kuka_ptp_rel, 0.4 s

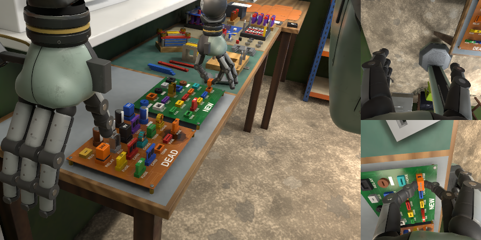R joints 107 72 -127 106 -73 2 -57, 414 -451 41, -9 0 -100, -100 2 9, 7, tips 0 -13 144, 23 77 145, 0 11 146, -23 78 145. L joints 135 55 -125 133 -76 20 -107, 399 268 216, 0 0 -100, 0 -100 0, 126, tips 0 76 145, 23 -74 147, 0 -74 147, -23 -74 147. Torso joints 657. Base. Camera 179 535 471, 27 -82 -51, -93 -36 8

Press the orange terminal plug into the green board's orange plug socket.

R: PTP_REL {A1 -0.18, A2 -0.03, A3 0.01, A4 0.01, A5 0.16, A6 -0.08, A7 0.05}
R: GRIP(0.0)
